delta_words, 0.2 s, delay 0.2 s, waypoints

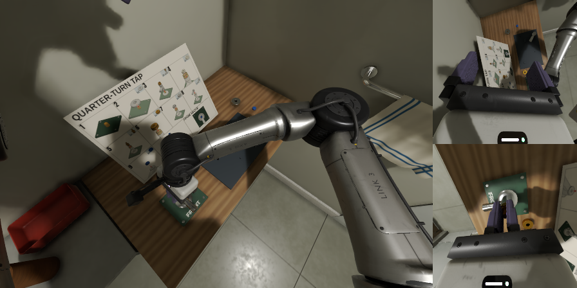R -115 459 88, -23 94 -26, -75 0 67, 10. L -132 56 296, 50 70 52, 49 27 -83, 94. Base. Head -4 62. Camera 574, 0 88 48, 100 0 0

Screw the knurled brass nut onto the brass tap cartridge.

R right 1 up 21 away 4 tipaway 0 open 6 L right 0 B500500500 E501500
